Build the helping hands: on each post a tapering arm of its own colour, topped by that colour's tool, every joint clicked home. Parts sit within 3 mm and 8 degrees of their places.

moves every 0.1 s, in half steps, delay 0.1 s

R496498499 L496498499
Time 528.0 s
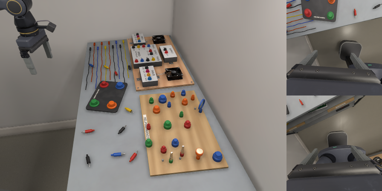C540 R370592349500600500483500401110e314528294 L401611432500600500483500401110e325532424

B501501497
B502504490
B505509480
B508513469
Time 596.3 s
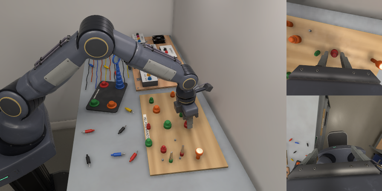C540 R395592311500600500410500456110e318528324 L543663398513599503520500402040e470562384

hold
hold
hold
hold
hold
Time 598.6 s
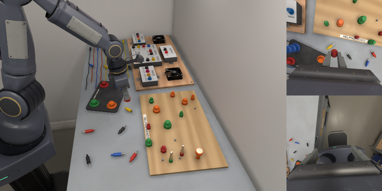C540 R395592311500600500410500456110e318528324 L480644420514599503520500402020e421530396

L428484588
L436484592
L440488600
L442494598
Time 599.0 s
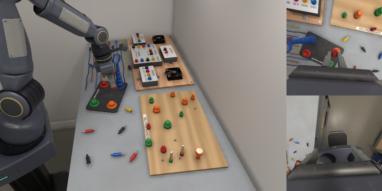C540 R395592311500600500410500456110e318528324 L465640438514599503521500402020e416529396

L444500601
L446510599e633552507
L452532593e636572533
L460552578
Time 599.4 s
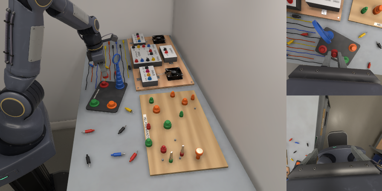C540 R395592311500600500410500456110e318528324 L454641458513599503521500402020e436535395

L471562552
L483556526
L492534508
hold
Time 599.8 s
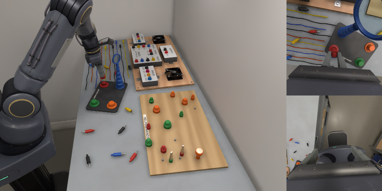C540 R395591312500600500410500456110e318528324 L448652470513599503520500402020e453548406

L501500498
hold
hold
hold
L499498498
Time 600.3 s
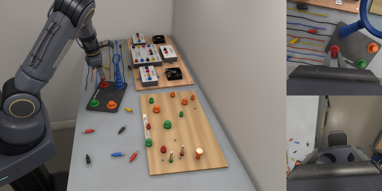C540 R395592311500600500410500456110e318528324 L448654470513599503521500402020e453549407

hold
L499500498
hold
hold
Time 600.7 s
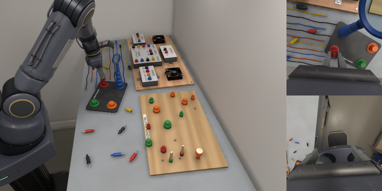C540 R395592311500600500410500456110e318528324 L448654470513599503521500402020e453549407

hold
L498508499
L498518499
L498520499
L498514501
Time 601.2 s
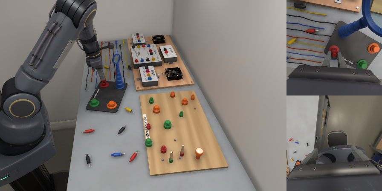C540 R395592311500600500410500456110e318528324 L448657470513599503520500402020e454550408

L498510501
L498512499
L498514499
L498518499
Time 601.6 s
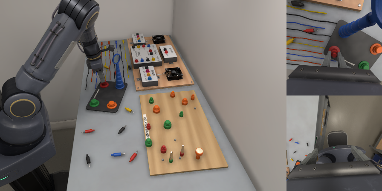C540 R395592311500600500410500456110e318528324 L448659470514599503520500402020e455552409

L498518499
L498526499
L498528499
hold
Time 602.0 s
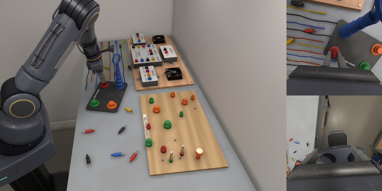C540 R395592311500600500410500456110e318528324 L448660470515599503520500402021e456553410

L498518499
L498510499
L498502499
L498494499
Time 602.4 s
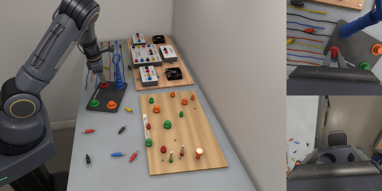C540 R395592311500600500410500456110e318528324 L448660470514599503521500402020e456553410

L496492499
hold
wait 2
L498492499500500500515
hold
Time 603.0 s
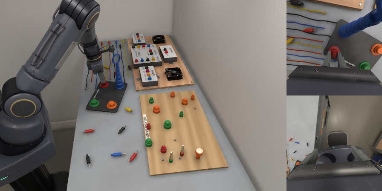C540 R395591312500600500410500456110e318528324 L448660470513599503521500402020e456552410

hold
hold
hold
L498500499
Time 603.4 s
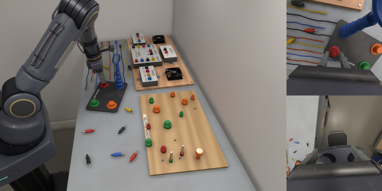C540 R395591311500600500410500456110e318528324 L448659470513599503521500402035e455552409

L499496498
L499478487
L504458470
L508454438500504500500
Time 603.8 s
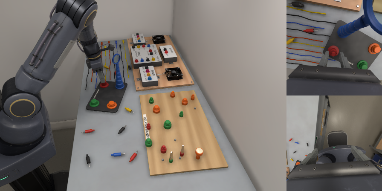C540 R395591312500600500410500456110e318528324 L448657468513599503520500402035e454550408

L515460407
L518476389500504500500
L517488382498504499500
L518498380498506499500
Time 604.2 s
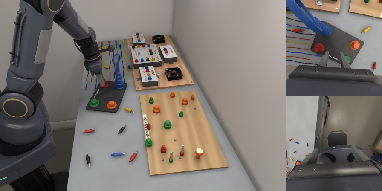C540 R395592311500600500410500456110e318528324 L452650449514599503518501402035e438536396

L521500385
L528502387500504500500
L534502389500504500500
L542504389500504500500
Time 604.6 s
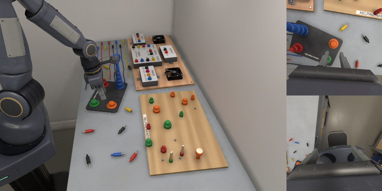C540 R395591311500600500410500456110e318528324 L457650426514599502514500401035e413529396

L550504391500504500500
L559506396498504499500
L567504404498504499500
L578504409498504499500
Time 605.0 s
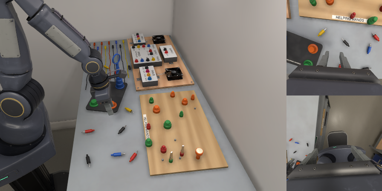C540 R395592311500600500410500456110e318528324 L468651404514599502511501401035e414529396

L583504417498504499500
L591506423498504499500
L595504431500504500500
L599504433500504500500
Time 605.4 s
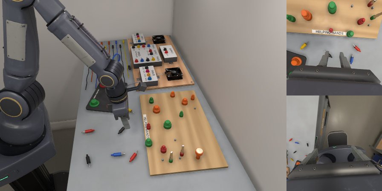C540 R395592311500600500410500456110e318528324 L486653387514599501508500400035e428532395

L598506435498504499500
L595508439498504499500
L592510442500504500500
L578514451501504498500
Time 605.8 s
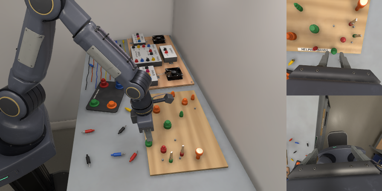C540 R395592311500600500410500456110e318528324 L507654374513599501505500400035e444539390

L555516465
L527510483499502498500
L507502496
hold
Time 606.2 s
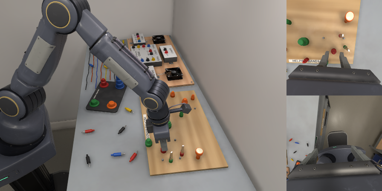C540 R395592311500600500410500456110e318528324 L517657367514599501503500400035e454545386

hold
L498498501
hold
hold
L497498503
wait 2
